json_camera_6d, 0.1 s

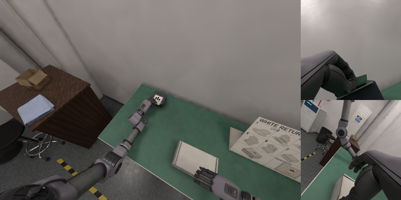R 255 405 479, -29 40 87, -81 -59 0, 74, tips 16 3 125, 25 91 126, 5 92 125, -15 91 122, -37 91 109. L 39 24 845, 66 -20 72, -22 87 44, 0, tips 15 -41 123, 21 -53 125, 5 -54 124, -12 -59 121, -29 -51 110. Base. Camera 1649, 0 -58 -81
{"right": {"position": [0.255, 0.405, 0.479], "rotation": [-0.512, 0.698, -0.500, -0.807, -0.591, 0.002], "gripper": 0.074, "thumb": [0.016, 0.003, 0.125], "index": [0.025, 0.091, 0.126], "middle": [0.005, 0.092, 0.125], "ring": [-0.015, 0.091, 0.122], "little": [-0.037, 0.091, 0.109]}, "left": {"position": [0.039, 0.024, 0.845], "rotation": [0.719, 0.447, -0.533, -0.217, 0.872, 0.438], "gripper": 0.000, "thumb": [0.015, -0.041, 0.123], "index": [0.021, -0.053, 0.125], "middle": [0.005, -0.054, 0.124], "ring": [-0.012, -0.059, 0.121], "little": [-0.029, -0.051, 0.110]}, "base": [0.000, 0.000, 0.000]}

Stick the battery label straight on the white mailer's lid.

{"right": {"position": [0.256, 0.404, 0.479], "rotation": [-0.513, 0.698, -0.499, -0.807, -0.591, 0.002], "gripper": 0.073, "thumb": [0.015, 0.002, 0.125], "index": [0.024, 0.091, 0.126], "middle": [0.005, 0.091, 0.125], "ring": [-0.015, 0.091, 0.122], "little": [-0.037, 0.090, 0.109]}, "left": {"position": [0.034, 0.020, 0.820], "rotation": [0.718, 0.448, -0.533, -0.215, 0.871, 0.441], "gripper": 0.000, "thumb": [0.015, -0.044, 0.122], "index": [0.021, -0.051, 0.124], "middle": [0.005, -0.053, 0.125], "ring": [-0.012, -0.059, 0.121], "little": [-0.029, -0.051, 0.110]}, "base": [0.000, 0.000, 0.000]}
